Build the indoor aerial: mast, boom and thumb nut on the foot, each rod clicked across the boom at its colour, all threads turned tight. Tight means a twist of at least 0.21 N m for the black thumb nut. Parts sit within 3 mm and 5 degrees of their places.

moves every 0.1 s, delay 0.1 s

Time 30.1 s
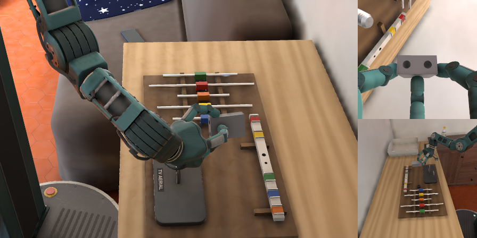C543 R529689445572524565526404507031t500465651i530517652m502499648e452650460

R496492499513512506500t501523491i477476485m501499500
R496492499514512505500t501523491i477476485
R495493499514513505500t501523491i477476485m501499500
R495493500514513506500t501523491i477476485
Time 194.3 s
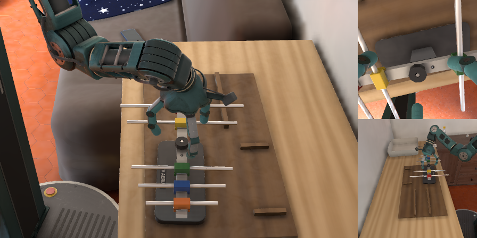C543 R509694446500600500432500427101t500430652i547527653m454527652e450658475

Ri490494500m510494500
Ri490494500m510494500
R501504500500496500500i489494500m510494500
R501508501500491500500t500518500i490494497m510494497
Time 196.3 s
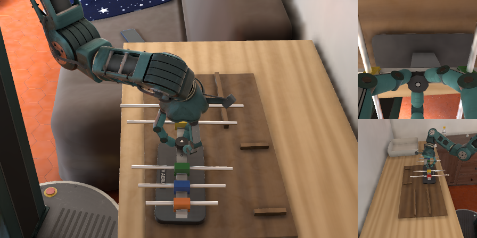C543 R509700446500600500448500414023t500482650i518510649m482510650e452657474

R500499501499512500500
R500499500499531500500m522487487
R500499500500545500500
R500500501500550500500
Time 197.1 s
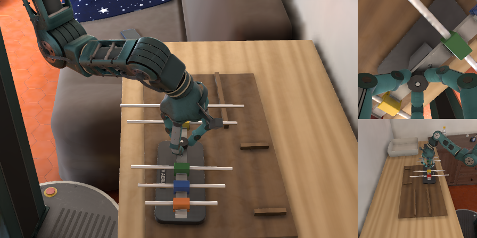C543 R509700446499600500401499488023t500482650i517510650m482510650e443662483

R500499501499538499500i470482478m531481476
R499499500499519499500t500524486i470482478m530481477
R499499500500506500500t500523486i469481477m529482478
hold
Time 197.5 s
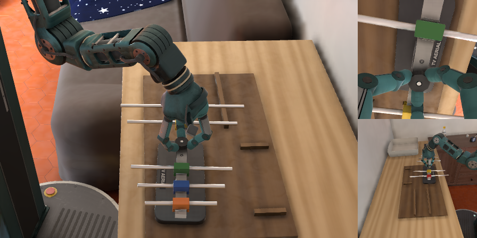C543 R509700446501600500407501537021t500483650i518510650m484510650e441664488

Rt500522487i470482479m528482479
Rt500511495i484490492m515491492
Rt500499500i499500500m501500500
Ri501500500m499500500
Rt500499500i501501500m499501500
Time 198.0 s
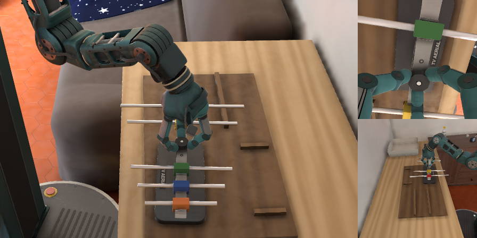C543 R509700446500600500408500538024t500481651i519511651m482510651e441664488

Rt500499499i501501499m499501499
Rt500498499i502501499m498501499
Rt500492501i506503501m494503501
Rt500490502m494504502
Rt500492502i504502502m494503502
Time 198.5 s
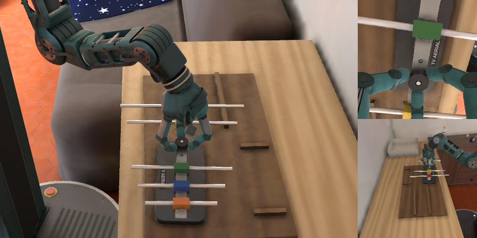C543 R509700446500600500408500539031t500477650i522513650m480512650e441664488

Ri502501501
hold
hold
R500500500500484500500
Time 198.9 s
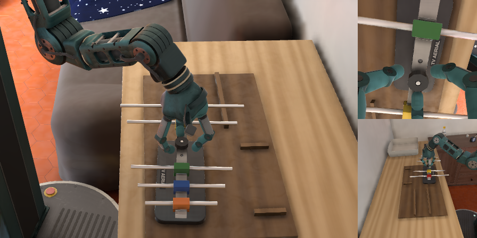C543 R509700446500600500408500539043t500470652i526515652m474515652e441664488

R499500500500467500500
R499500500500459500500
R500500500500461500500
R501500499500475500500
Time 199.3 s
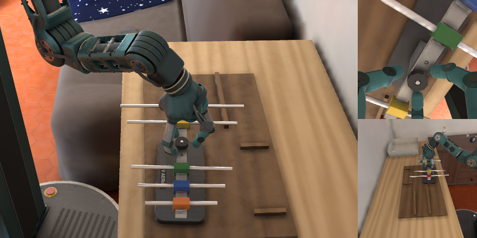C543 R509700446500600500400500496044t500470652i526515652m474515652e442663485

hold
hold
Rt500502500i499499500m501499500
Rt500508500i494496500m506496500
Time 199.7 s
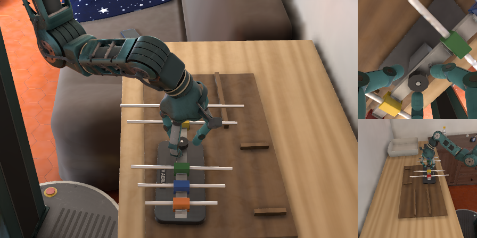C543 R509700446500600500402500481044t500470652i526515652m474515652e443662483

Rt500511500i491495500m509495500
Rt500511500i490494500m509495500
Rt500503499i496497499m504498499
Rt500511494i485491492m516491491
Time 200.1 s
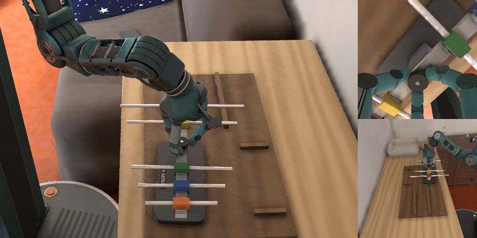C543 R509700446500600500402500481027t500479653i519511653m480512653e443662483

Rt500522487i473485481m528484480
Rm526485482
R500499501500502500500t500518490i477487485m522487486
R499499501500516500500t500518491
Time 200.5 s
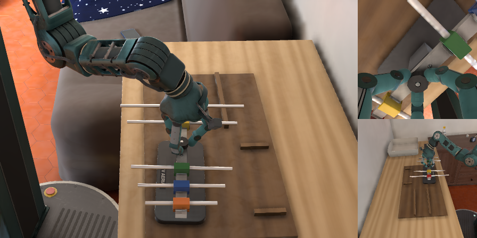C543 R509700446500600500402500481022t500481651i517510651m483510650e443662483

R499499501500532500500t500519490i476486484m523487485
R499499501500540500500t500520489i475485483m525486484
R500499501500539500500t500523487i472483479m528484480
R500499501500527499500t500525485i469482476m531482477
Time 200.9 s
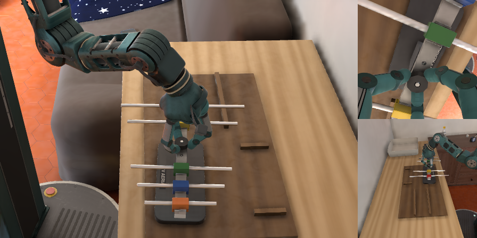C543 R509700446499600500403499523022t500481651i517510651m483510651e441664486

Rt500525485i468481475m532481476
Ri469481476
hold
Rt500519490i476485484m526485484
Rt500507497i491495496m510494496
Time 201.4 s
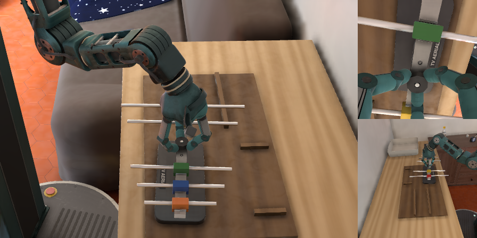C543 R509700445500600500407500537022t500482650i516509650m483510651e441664488

Rt500499500i501500500m500500501
Rt500499500m499500500
Rt500498499i501501499m499501499
Ri501501499m498501499
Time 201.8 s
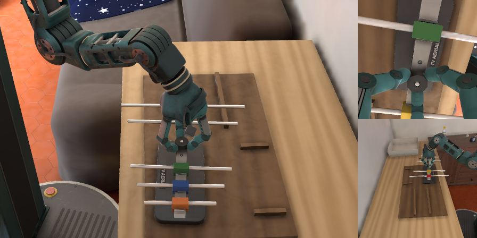C543 R509700446500600500407500538026t500479651i519511651m481511652e441664488

Rt500494500i505503500m495503500
Rt500492502i507504501m494504501
hold
Rt500496501
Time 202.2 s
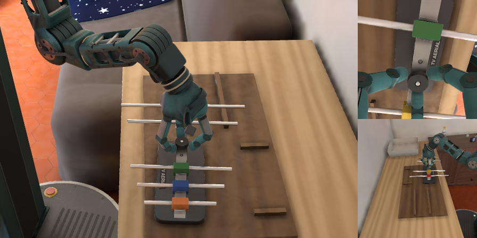C543 R509700446500600500408500539036t500474651i523513651m477513651e441664488

Rm498501501
hold
Rm498501501
Rt500499501
hold
R500499501499500500500m498501501
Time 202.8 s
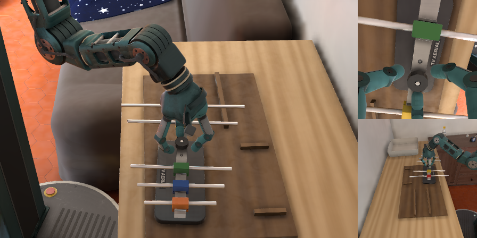C543 R509700446500600500408500539043t500470652i526515652m475515652e441664488

R499493502498500497500m497501501
R498486502496500492500t500498499i503501500m496502500
R498479502494500487500t500492500i507504501m493504500
R499476501492499485500t500487500i512507501m489506500
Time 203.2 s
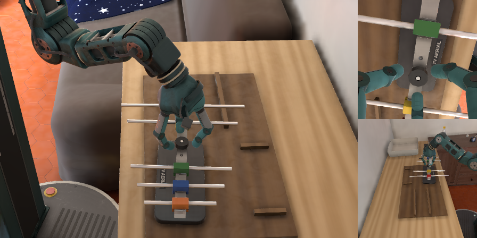C543 R509696446508600496408509539048t500468652i527516652m472516653e438665489

R501477500491499484500t500483500i515509500m486508499
R503481498491499483500t500482500i516509500m485509500
R504484496491499483500t500482500i516509500m484509500
R504485495492499483500t500482500i516509500m484509500
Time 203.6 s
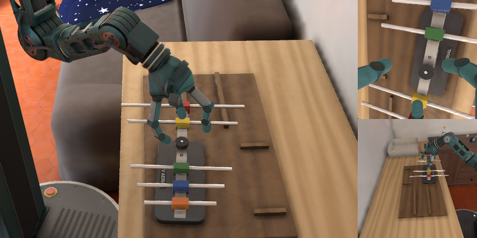C543 R510687446531594484413535535086t500448653i544525653m456525653e429667495

R505486495491499483500t500482500i516510500m484509500
R506487495491500483500t500483500i517510500m484509500
R507487495491500484500t500484500i516509500m484509500
R507486496491500484500t500488499i512507499m488507499
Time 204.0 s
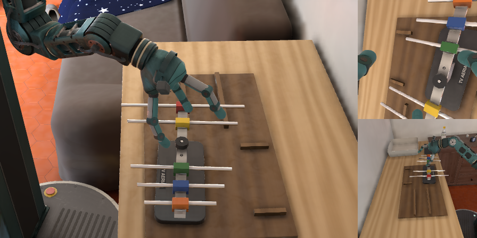C543 R513680443553581474424558528132t500425653i564537653m436537653e421667501

R508486496490501484500
R508487497491502484500
R508489498493502487500t500499500
R506491499495502491500
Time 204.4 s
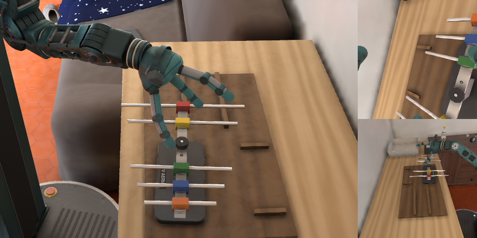C543 R516674442568563464440577521148t500416652i573542652m427542652e416667505

R503495499497501495500
R501499500
hold
hold
